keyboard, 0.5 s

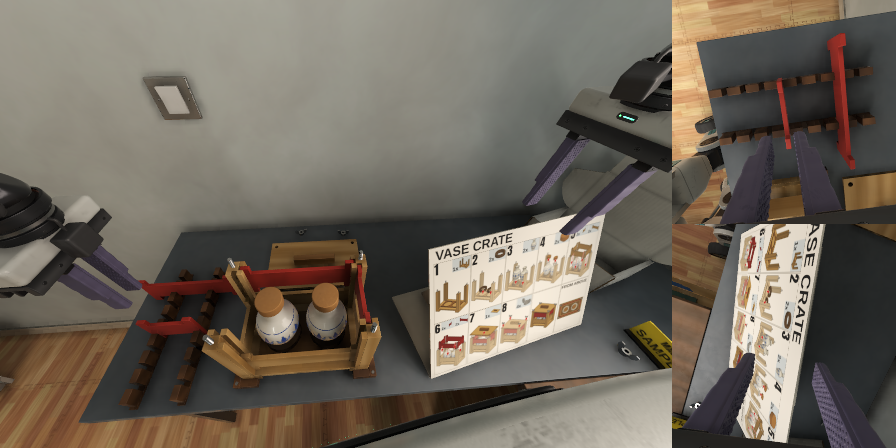R 354 252 272, 0 100 0, -27 0 96, 60. L -362 362 183, 0 100 0, -7 0 100, 22. Base. Head -12 46. Camera 580, 0 72 69, 100 0 0

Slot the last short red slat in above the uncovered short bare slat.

L> a3 f97 s1
